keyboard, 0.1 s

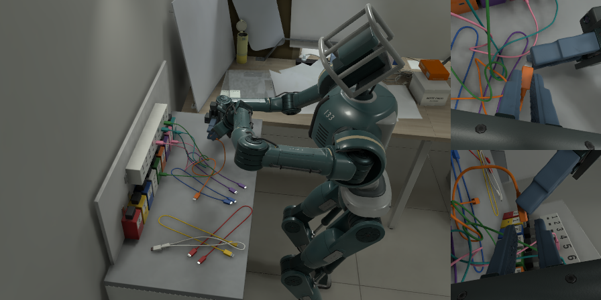R -42 1035 1301, -23 0 -97, -1 -100 0, 22. L -21 1023 1270, -44 82 35, 63 0 78, 12. Base. Camera 1175, 1 65 76, 100 -2 0

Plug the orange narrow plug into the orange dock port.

R> a5 w7 L> x12
